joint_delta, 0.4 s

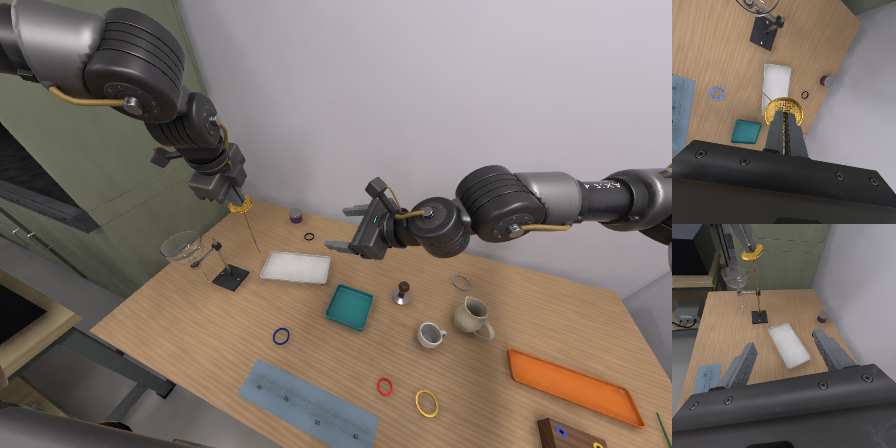R joints 101 26 -96 126 -31 -30 97, 491 58 383, 42 77 -48, 90 -30 30, 80. L joints 142 36 -127 122 -67 11 -105, 515 297 417, 37 8 -93, 93 -7 36, 4. Torso joints 768. Head 9 41. Camera 133 13 711, 74 11 -66, 15 -99 0

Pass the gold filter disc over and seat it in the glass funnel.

R498500499499501500498500 L589566459462417550376496 T501
